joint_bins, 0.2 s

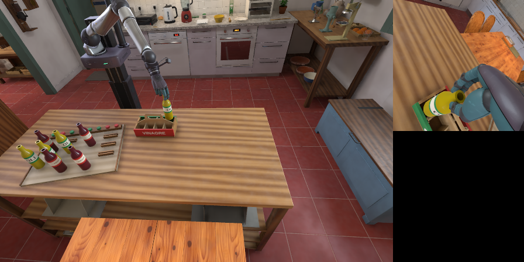R joints -78 61 -33 75 22 17 19, 436 550 246, 0 0 -100, 86 51 0, 15, tips 15 30 124, 24 60 125, 6 62 125, -10 43 56, -22 42 51. Torso joints 894. Base. Camera 1362 845 860, -71 -10 -69, -7 100 -7

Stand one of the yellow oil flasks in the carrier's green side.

128 128 128 128 128 128 128 2 128 128 128 128 128 128 128 128 128 128 128 128 128 128 128 128 128 128 128
